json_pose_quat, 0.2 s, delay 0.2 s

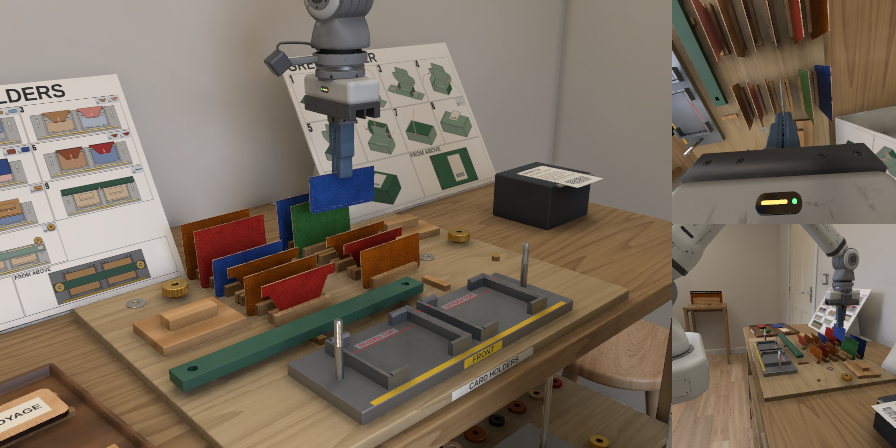R 638 -49 965, 0 0 -100, 94 -33 0, 0. Base. Camera 101 644 1191, 59 -74 -33, -79 -62 -2
{"arm": {"position": [0.638, -0.049, 0.965], "rotation": [0.001, 0.815, 0.579, -0.001], "gripper": 0.000}, "base": [0.000, 0.000, 0.000]}

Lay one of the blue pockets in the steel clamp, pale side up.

{"arm": {"position": [0.590, -0.037, 0.978], "rotation": [0.002, 0.958, 0.285, 0.000]}}
